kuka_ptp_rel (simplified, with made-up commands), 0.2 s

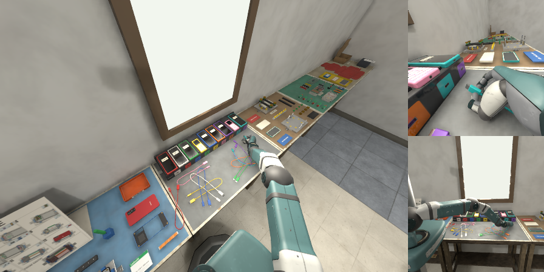R joints -41 86 50 -16 61, 644 565 -3, 6 75 -66, 100 -5 3, 0, tips 19 40 105, 19 58 106, 6 44 66. Torso joints 698. Base. Head 52 50. Camera -14 232 826, 40 51 -77, 79 -62 0

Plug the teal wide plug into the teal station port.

PTP_REL {A1 -0.03, A2 0.59, A3 -0.78, A4 0.22, A5 0.01}
SET_thumb({thumb_x 1.0, thumb_y 0.0, thumb_z 0.0})
SET_middle({middle_x 0.7, middle_y 0.2, middle_z -1.5})
